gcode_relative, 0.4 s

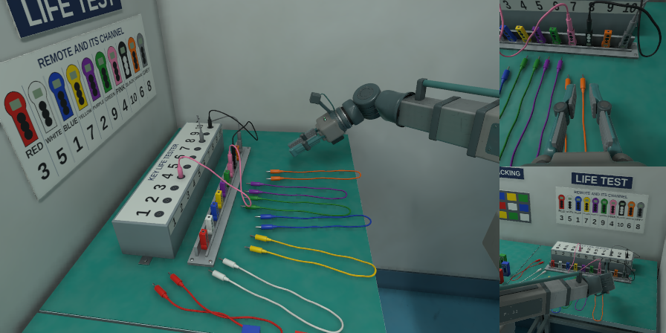R 438 591 82, -13 81 -57, 99 16 -1, 20. Base. Camera -385 571 538, 83 15 -53, 16 -99 -4

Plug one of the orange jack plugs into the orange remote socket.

G91 G1 X-6.9 Y35.2 Z-37.3 A-0.3 B-0.8 C0.0 S19.7
